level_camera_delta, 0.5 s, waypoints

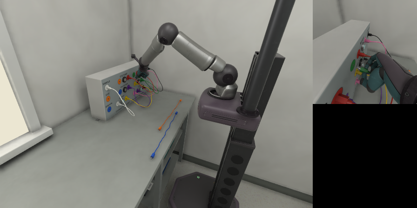R -134 400 1243, -48 84 25, 45 -1 89, 3, tips 18 34 106, 18 58 107, 6 45 62, -10 44 55, -23 43 50. Base. Camera 1455, 2 45 89, 100 -4 0

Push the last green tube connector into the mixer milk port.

R486499511500500500497t502513492i503487493m500500500r500500500l500500500 B500500500
